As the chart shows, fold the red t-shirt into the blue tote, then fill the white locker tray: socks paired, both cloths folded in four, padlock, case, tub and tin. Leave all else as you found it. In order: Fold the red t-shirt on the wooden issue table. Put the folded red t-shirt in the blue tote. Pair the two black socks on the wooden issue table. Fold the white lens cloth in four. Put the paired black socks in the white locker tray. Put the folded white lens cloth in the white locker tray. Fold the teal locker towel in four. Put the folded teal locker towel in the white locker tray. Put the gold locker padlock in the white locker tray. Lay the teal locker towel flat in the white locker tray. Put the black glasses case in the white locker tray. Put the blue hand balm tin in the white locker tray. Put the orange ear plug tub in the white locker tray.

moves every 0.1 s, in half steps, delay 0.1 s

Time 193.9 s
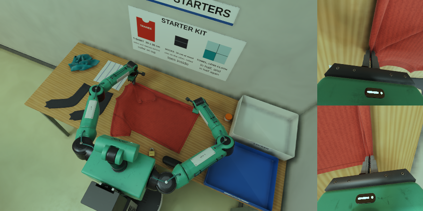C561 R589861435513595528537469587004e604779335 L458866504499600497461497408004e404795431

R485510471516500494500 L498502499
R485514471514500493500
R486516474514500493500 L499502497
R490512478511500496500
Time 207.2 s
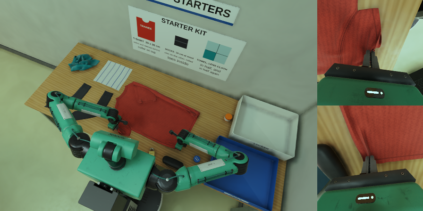C561 R551867359498600494547506588002e615771309 L431864397497600494453494412003e343783410

R504474506487500505500 L511452523489500506500e517474517
R506478511489500506500 L515458529489500506500e524476520
R507480514489500504500 L521462536489500504500
R507482514491500505500 L522464539491500505500
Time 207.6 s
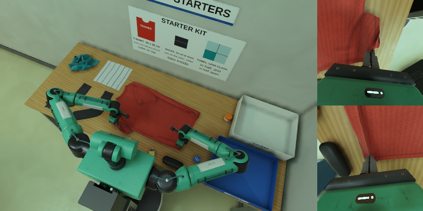C561 R552862361494599485546516587002e615769311 L433854402494599485454484413003e346777413

R508482512492500503500 L521466541491500505500
R508482512492500503500 L521466541491500505500
R507484514489500504500 L521468541492500503500
R508486517489500504500 L521472541492500503500
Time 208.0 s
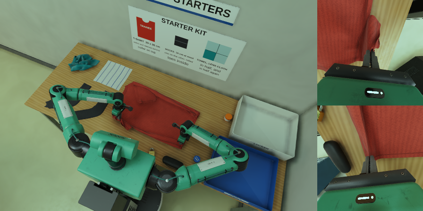C561 R553858364491597479546522586002e614767313 L438847411491597479454477414003e351775417

R509488518491500505500e493492521 L522480543491500505500
R510490520492500503500e491494524 L525486547491502505500
R512494521492500503500e490500526 L526492548491500505500e543494522
R512496521491500505500e491504524 L526496548492500503500
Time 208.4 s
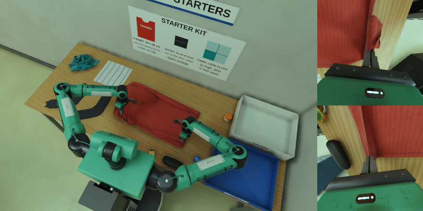C561 R555856368488595472545530584002e613766317 L443842420488595472455470416003e358774421

R512498521491500505500e490502526 L526496548492500503500
R510500520489500504500 L525500547491500505500
R510498522490500502500 L524500549491500505500
R510500522492500503500 L526504549492500503500
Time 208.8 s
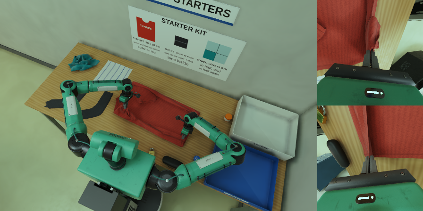C561 R558856373486593466544537582002e611766321 L448842431485593466456463418003e368773425

R510504520494500504500 L525510547492500503500
R512508521494500504500 L524518544494500504500
R510510520492500503500 L523524541495500502500
R511512518493500501500 L523526541495500502500
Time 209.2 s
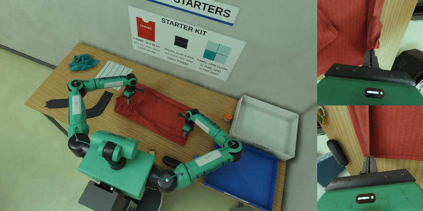C561 R560857378483591461543542580002e610768326 L454844441483590460457457421003e378776428

R510512520495500502500 L522528543494500504500e562518509
R510510520495500502500 L522526543494500504500e566514509
R511512518494500504500 L523528541495500502500
R509514518494500504500 L521530541495500502500
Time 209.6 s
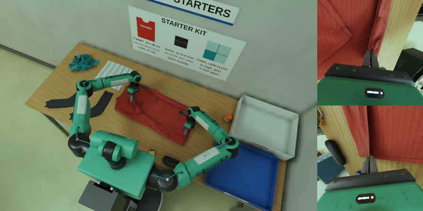C561 R563859383482588457543547577002e607770330 L459850450481588456458452423003e389779430

R508514517495500502500 L520534538
R507516514496500500500 L517538534497500501500
R507516514497500501500 L516540532496500503500
R507516514497500501500 L517538530
